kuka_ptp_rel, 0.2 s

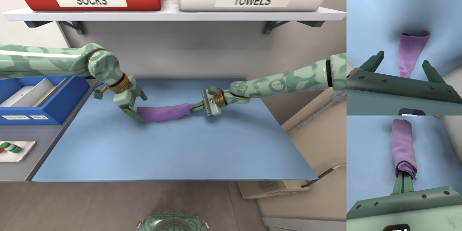R joints 124 32 -143 95 -155 -28 -138, 572 -83 835, 14 79 -60, 88 18 45, 3. L joints 124 41 -114 107 -92 65 -50, 533 126 887, 9 -33 -94, 99 0 10, 104. Torso joints 203. Base. Head 0 50. Camera 205 0 1231, 64 0 -77, 0 -100 0

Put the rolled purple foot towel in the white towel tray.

R: GRIP(0.0)
L: PTP_REL {A1 -0.57, A2 -0.56, A3 0.06, A4 -1.13, A5 0.38, A6 0.02, A7 -0.62}
